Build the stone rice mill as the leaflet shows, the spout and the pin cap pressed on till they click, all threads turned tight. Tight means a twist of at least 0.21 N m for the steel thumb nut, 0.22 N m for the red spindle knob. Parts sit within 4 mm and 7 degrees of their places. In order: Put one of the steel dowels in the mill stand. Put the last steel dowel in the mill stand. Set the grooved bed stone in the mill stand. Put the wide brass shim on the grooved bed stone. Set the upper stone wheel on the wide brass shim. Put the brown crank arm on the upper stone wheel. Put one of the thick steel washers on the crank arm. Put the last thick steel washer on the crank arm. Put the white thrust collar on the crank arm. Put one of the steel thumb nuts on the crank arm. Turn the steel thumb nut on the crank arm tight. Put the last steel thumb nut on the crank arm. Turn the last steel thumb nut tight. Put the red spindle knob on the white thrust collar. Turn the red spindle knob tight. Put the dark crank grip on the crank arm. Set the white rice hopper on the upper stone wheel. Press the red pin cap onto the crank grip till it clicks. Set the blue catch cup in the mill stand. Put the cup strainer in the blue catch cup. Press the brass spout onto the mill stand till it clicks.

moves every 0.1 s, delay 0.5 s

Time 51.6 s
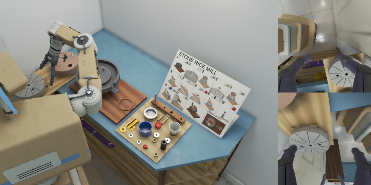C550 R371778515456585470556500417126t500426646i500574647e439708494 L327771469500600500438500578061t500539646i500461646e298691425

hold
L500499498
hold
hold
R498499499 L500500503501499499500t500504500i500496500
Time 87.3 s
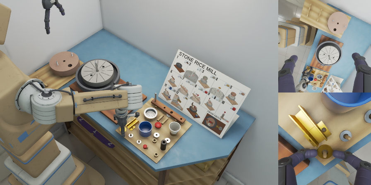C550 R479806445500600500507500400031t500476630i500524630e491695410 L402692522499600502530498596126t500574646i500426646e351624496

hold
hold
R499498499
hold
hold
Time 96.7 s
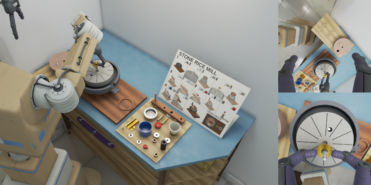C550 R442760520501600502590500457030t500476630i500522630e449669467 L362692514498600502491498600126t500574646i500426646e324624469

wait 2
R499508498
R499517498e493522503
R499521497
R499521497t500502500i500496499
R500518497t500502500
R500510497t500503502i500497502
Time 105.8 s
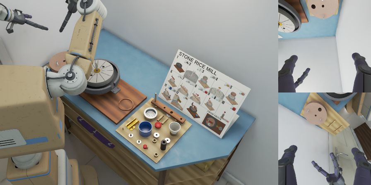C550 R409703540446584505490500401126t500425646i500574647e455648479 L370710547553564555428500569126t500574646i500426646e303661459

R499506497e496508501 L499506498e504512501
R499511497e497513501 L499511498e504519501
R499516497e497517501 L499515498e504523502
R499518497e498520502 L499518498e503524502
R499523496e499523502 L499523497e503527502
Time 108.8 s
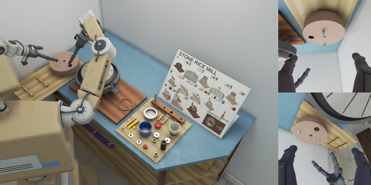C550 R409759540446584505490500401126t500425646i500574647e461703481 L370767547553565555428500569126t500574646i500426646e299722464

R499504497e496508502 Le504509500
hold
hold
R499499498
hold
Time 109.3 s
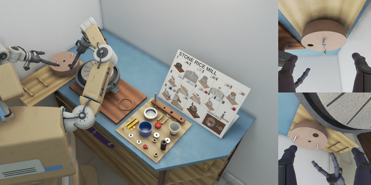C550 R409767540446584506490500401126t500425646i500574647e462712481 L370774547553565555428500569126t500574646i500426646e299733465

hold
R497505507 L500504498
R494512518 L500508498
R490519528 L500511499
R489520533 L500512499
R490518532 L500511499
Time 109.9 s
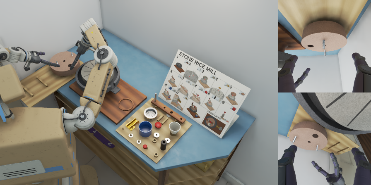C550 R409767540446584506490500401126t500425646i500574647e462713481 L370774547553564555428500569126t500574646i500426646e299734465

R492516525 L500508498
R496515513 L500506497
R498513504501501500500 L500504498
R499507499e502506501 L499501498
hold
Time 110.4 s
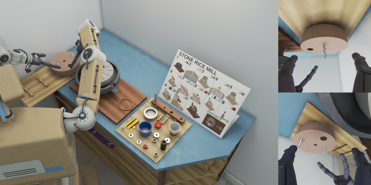C550 R405776555446584505490499401126t500425646i500574647e439722488 L370780547553565555428500569126t500574646i500426646e299737465

hold
R500499496
hold
R499501496 L499501499
R498509496 L500509500
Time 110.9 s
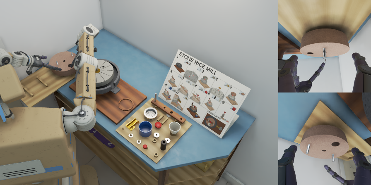C550 R403782559446584505490500401126t500425646i500574647e437729489 L371782547553564555428500569126t500574646i500426646e298739465

R498518495 L501518500
R499522495 L501521500
R499521496 L500519499
R499517496 L500517498
R499513496 L500513499
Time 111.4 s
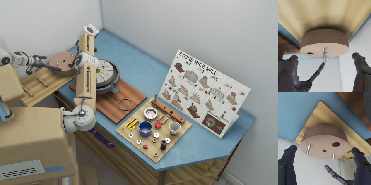C550 R403784559446584506489500401126t500425646i500574647e437730490 L371784547553565555428500569126t500574646i500426646e299740465

R496507496 L502507501
R492503497 L504502503
R489499496 L507500505
R488498495 L509499505
R488498494 L509498504
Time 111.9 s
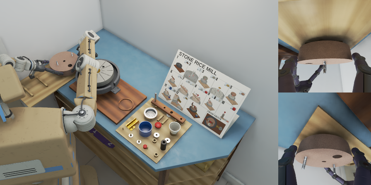C550 R403793559446584506489500401126t500425646i500574647e437735490 L371794548553565555428500569126t500574646i500426646e300746465

R488498494 L509497503
R489496494t500506502i500498501 L508495501t500493503i500504502
R491495494t500508503 L506493499t500490505i500505503
R492493493t500511504 L505492497t500487506i500507503
R493492493t500513505i500497501 L505492496t500484507i500508504
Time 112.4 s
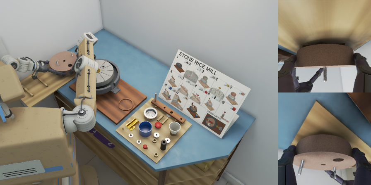C550 R399795559446584506488500401126t500421644i500575646e435736490 L375796551553565555428500569126t500580643i500423645e308745465

R493492493t500514506 L505492495t500483507i500509504
Rt500516507i500490504 Lt500482507i500515505
Rt500524508i500470507 Lt500484506i500517505
Rt500535509i500452507 Lt500485506i500516505
Rt500540509i500446505 Li500515505
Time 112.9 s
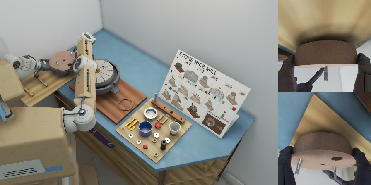C550 R398795560447584506487499401126t500418642i500576646e434735490 L375795553552565555427500568126t500584642i500421645e312744465

Li500514505
R492496493 L507494496
R490496492 L509494497
R489497492 L510494498
R487497492 L511494497
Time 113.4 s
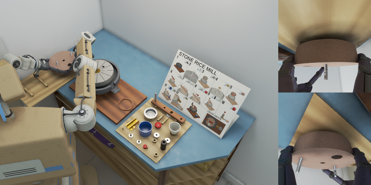C550 R397794560447584506487499401126t500420644i500573647e434735490 L375795552552565555427501568126t500585641i500422645e311744465

hold
hold
hold
Rt500520507i500476504 Lt500491505i500507503
Rt500501500i500501500 Lt500499500i500499500
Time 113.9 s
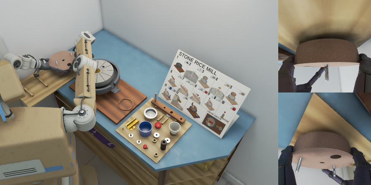C550 R397794560447585506486499401126t500419643i500569648e434735490 L376795553552566555427501568126t500587640i500422644e314743464

R491497494t500501500 L507495494t500499501
R496498497 L500496493t500497502
R501500500 L493499492i500499500
R506500501 L489500492
R508500501t500503502i500498501 L487501493t500496503
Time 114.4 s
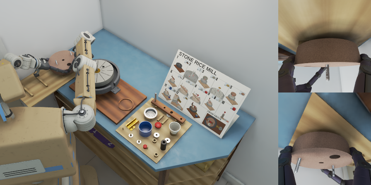C550 R397794559447584506487499401126t500415641i500568649e434735490 L376795553552565554427501569126t500590638i500422645e315743464

R508500500i500497501 L488500495t500496502i500501500
R505500498 L492500497t500493504i500503501
R501501497i500497501 L497500499t500491504i500503501
R496501496e501504500 L502500501t500492504i500503501
R491500495t500499500i500499500e501498500 L506499503
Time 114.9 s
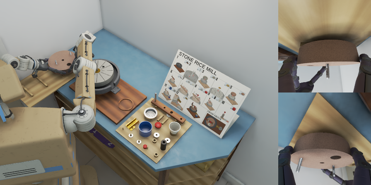C550 R399794561446584505489500401126t500418643i500571648e434739490 L372795551553564555428500569126t500587640i500421645e306745465

R489498494e499496500 L507498503t500497502
R488498494e497497500 L509498502t500495502i500501501
R490497495t500501500i500496501e496499500 L508497502
R492495495e496500500 L507495499t500491503
R494494494t500506503i500494502e496501500 L505493497t500488505i500504502
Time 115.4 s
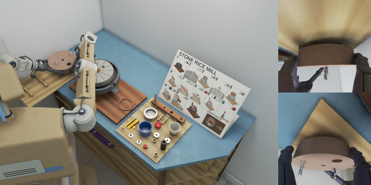C550 R397795562446584505490500401126t500418643i500571648e435740490 L372796553553565555428500569126t500579644i500425646e307745465

R495492494t500508504e497501500 L504492495t500486506i500506502
R495492493t500509505i500493503 L505491494t500485506
Rt500511506 Lt500484507i500507503
Rt500525510i500482504 Li500515505
Rt500535512i500464505 Lt500486506
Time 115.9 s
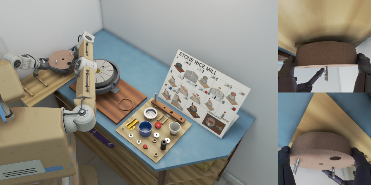C550 R395795562446584506488500401126t500412639i500572647e435737490 L374795555552565555427501568126t500582642i500422645e316744464

Rt500544512i500446503 Li500514505
hold
hold
Le501497500
hold
Le500494500
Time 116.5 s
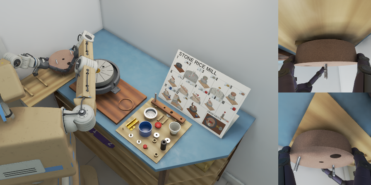C550 R396794562446584507488500401126t500415641i500572647e435736490 L374794555552565555427501568126t500583642i500423645e316743464

Li500511504
Le503492500
R492498492i500448502 L507495496
R491498492 L508495496
R489498491 L510495497
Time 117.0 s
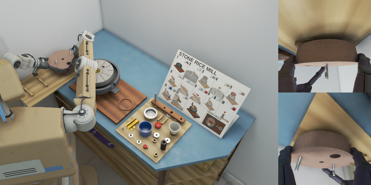C550 R396794562447584507488500401126t500418642i500570648e435736490 L373794555552565555427501568126t500584642i500424646e313741465

R488498490t500541510i500450503 L511495497
L511495497
L510495496
hold
hold
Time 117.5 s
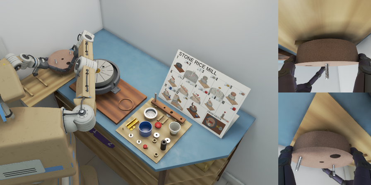C550 R395794562447584507487500401126t500418643i500570648e434737490 L374794555552565555426501567126t500586641i500424646e313739465

R488497488501495500500 L509495492502502500500
R488497486501494500500 L510494488502500500500
R488497483501493501500 L509494484502499500500
R488497480501493501500 L509494481502499500500
R488497479501492501500 L509494481502498500500
R488497480501492501500 L510494481502498500500
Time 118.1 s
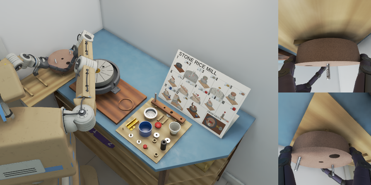C550 R395793562447585507487500401126t500417642i500567649e435735490 L374794556552565555426501567126t500588639i500424646e314739464

R488497481501492501500 L510494482502498500500
R487497480501492501500 L509494483502499500500
R487497481501493501500 L509494484502499500500
R488497483500494501500 L509494487502500500500
L510494491502501500500
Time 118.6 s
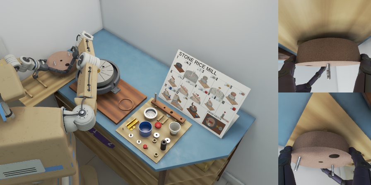C550 R394793557447584503494500400126t500417642i500566649e440729489 L373794550548565559422501562126t500588639i500424646e304736465

R489497490501496501500
R490497492501496501500
hold
hold
Rt500532510i500464503 Lt500485507i500509503
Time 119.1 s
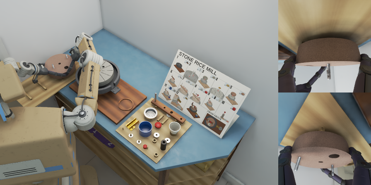C550 R393793552447585499500499400126t500417642i500566649e443725489 L373794543544565562418501557126t500589639i500424646e299735465

Rt500510505i500488503 L510494498t500495503i500503501
R491497493t500501500i500501500 L508494498t500499500i500499500
R495498496t500501501i500501500 L502495496i500499500
R499499500t500503502 L494497494t500496503
R504500503e487518503 L488500492501500501500
R507501504t500504502e488519503 L484502492
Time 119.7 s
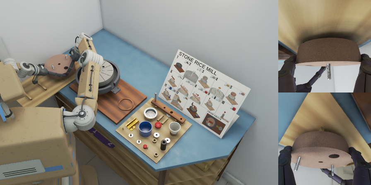C550 R393793552446584499501499400126t500414641i500565649e443725489 L373794543545565561419501558126t500592637i500425646e300735465

R507501503 L486502494t500495503
R506500502i500498501 L489501495499501501500t500491505i500501500
R503500499500501499500 L493499498498504502500t500490505
Ri500498501 L495498501496507503500t500492504
R499498495500502499500 L495498504495509504500t500495502
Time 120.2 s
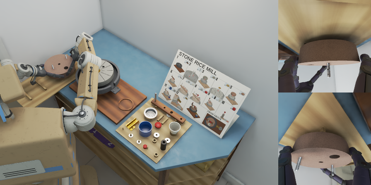C550 R395794554446584498503500400126t500417642i500568649e440729490 L369794540545564562419500559126t500589639i500424646e294734464

R499498495501503499500i500498500 L495498504495509505500t500497501
L495497504495509505500t500498501
R499498496500502499500 L496497503496508504500
R497500497 L500498503497505502500
R494501497500501500500 L503499503
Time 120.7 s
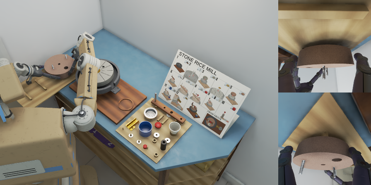C550 R396795554447585499502500400126t500417642i500567649e439730490 L366795541547569555425500566126t500577645i500426646e293733464

R491501497i500498501 L506500504
R488499496 L508499504
R487498496i500495502 L510499504501500500500i500501501
R489498497i500493503 L510498503t500496501
R491497497i500490503 L508496502t500493503i500504502
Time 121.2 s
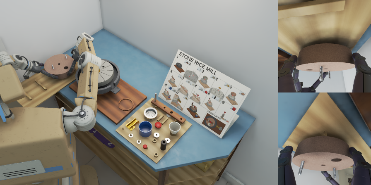C550 R395795554447585500499500400126t500417642i500569648e440729489 L366795543549575545432501574126t500575646i500426646e301732465

R492495497i500488504 L506494500t500490505i500506503
R493493497t500504502i500486504 L505493499t500487505i500508503
R494492497t500506503i500484504 L504492498t500485506i500509504
Rt500508504i500483505 L505492497t500483506i500511504
R496494496t500520509i500487504 Lt500482507i500516506
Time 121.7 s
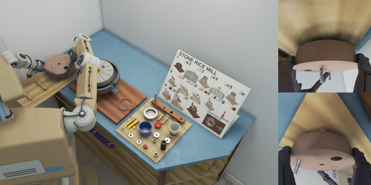C550 R391795553448585500499500400126t500413640i500574647e438729489 L369795546548575545431500573126t500583642i500421644e307733465

Rt500529511i500471506 Lt500474509i500533509
Rt500540512i500453506 Lt500463510i500550508
Rt500542512i500444505 Lt500458510i500557507
Li500555506
R493496494 L506494499
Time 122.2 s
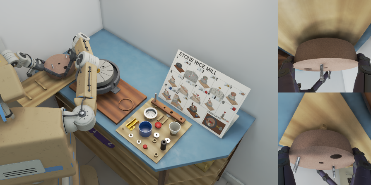C550 R391794554448585501498500400126t500414640i500575646e438728489 L369794546548575545431500573126t500582642i500421645e308733465

R491496494 L508494500
R489496494 L509494500i500556506
R488496493t500543511i500447505 L511494500
R488496493 L511494500
hold
hold
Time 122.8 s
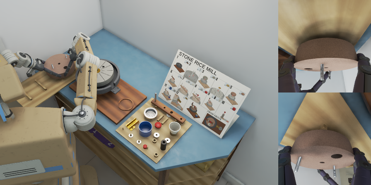C550 R391794554448585501497500400126t500415641i500574647e438727489 L369794546548576544431500573126t500582642i500423645e308732465

hold
hold
hold
hold
hold
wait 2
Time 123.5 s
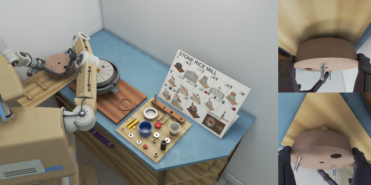C550 R391794554448586502497500400126t500415641i500573647e438728489 L369794547548576544432501573126t500583642i500423645e309733465

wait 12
R488499492 L511496498
R489501492 L512498498
R491501493 L514499499
R493501494 L516498500
R495501495 L518498501
R497501496 L519498502
R497501496 L518498501
R494501495
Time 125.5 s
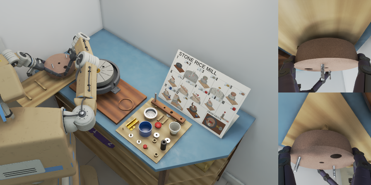C550 R391794554448585502497500400126t500415641i500573647e438728489 L369794547548576544432501573126t500583642i500423645e310733465

R492501494
hold
hold
R492497493 L512494498
R492493493 L512490498
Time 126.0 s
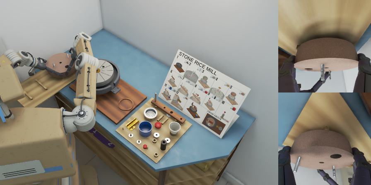C550 R393794556448585502497500400126t500415641i500573647e437730490 L371795548548576544432501573126t500584642i500424645e316735464

R491488493 L511486498
R490483491 L510480497
R488473489 L508471495
R486466487 L506464492
R485459486 L505457491
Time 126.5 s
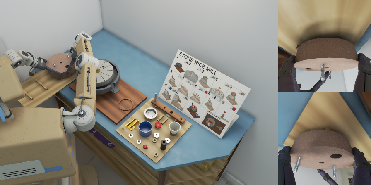C550 R394794556448585501497500400126t500415641i500573647e437730490 L372794548548576544432501573126t500583642i500424646e316735464

R485453486501499501500 L505452491502501499500
R485449484 L504448490502502499500
R484449481502500501500 L504448488503503499500
R483449478502501501500 L503448485503504499500
R483451476501502501500 L502450483502505498500e499475491
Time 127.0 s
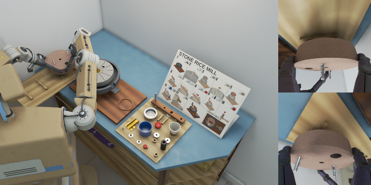C550 R393781554448586501496499400126t500415641i500573647e438722488 L371781547548576544432501573126t500583642i500424646e313727463

R483451474501503502500 L502450482502506498500
R483454473501504502500 L502453481502507499500
R483456471502505501500 L502455479502508499500
R483460469502506501500 L502459478503509499500
R483468471502506501500 L502468479502509498500
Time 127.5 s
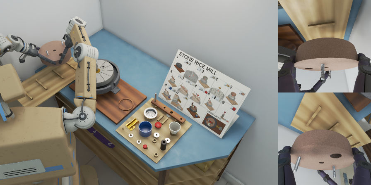C550 R390758547449586504491499400126t500415641i500573647e440706482 L368758541550576541436501577126t500584642i500424646e309713459

R484475474502505501500 L503475482502508498500
R486482479502504501500 L505482485502507499500
R487486484502503501500 L507486488502506499500
R488490489 L509490492
hold
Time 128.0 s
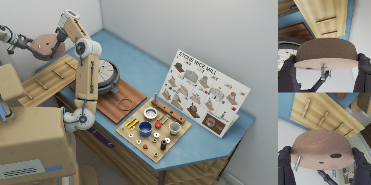C550 R387742535449586510478499402126t500415641i500573647e446693473 L364742532556576534447501585126t500584642i500424646e304702454

hold
hold
B500500497
B500500487
B500500472
